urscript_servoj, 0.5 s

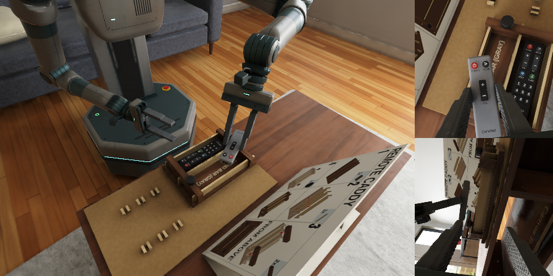R joints -34 7 -22 121 -165 -2 67, 407 -49 452, 93 37 0, 0 -1 -100, 69. L joints 77 31 -87 102 -105 65 7, 634 35 535, 18 -36 -92, -90 -44 0, 40. Torso joints 358. Camera 915 -307 1014, -52 44 -73, 62 79 3
servoj([-0.5868, 0.1193, -0.3919, 2.1142, -2.8716, -0.0436, 1.1733]) # right
rq_move(118) # right
servoj([1.3428, 0.5459, -1.5169, 1.7782, -1.8312, 1.1364, 0.1251]) # left
rq_move(176) # left
set_torso([0.358])

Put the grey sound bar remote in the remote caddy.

servoj([-0.5868, 0.1200, -0.3924, 2.1139, -2.8714, -0.0446, 1.1737]) # right
servoj([1.3475, 0.4172, -1.5025, 1.5847, -1.6272, 1.1565, -0.3891]) # left
rq_move(196) # left
